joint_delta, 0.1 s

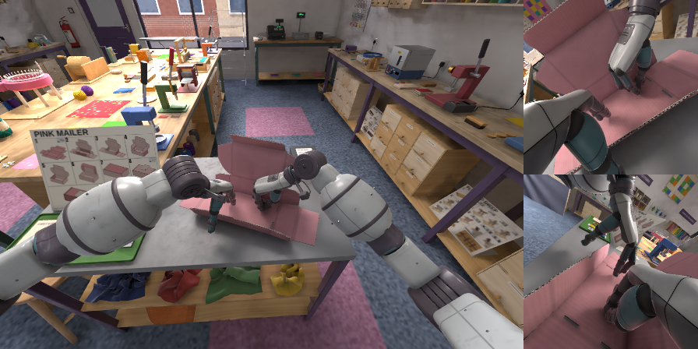R joints 58 28 -39 102 68 -75 -31, 663 -11 22, 0 9 -100, 24 97 9, 0, tips 20 56 151, 30 65 155, 7 61 153. L joints 64 48 -53 122 44 -81 40, 613 137 50, -13 4 -99, -93 33 14, 119, tips 22 14 152, 30 -125 155, 6 -130 154. Torso joints 483. Base. Head 0 42. Camera 196 0 604, 74 0 -67, 0 -100 0

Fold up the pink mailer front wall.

R499500498498497500498501t505526488i499477489m500492496 L500496497494502497498484t500487501i500505499m500509500 B500500500
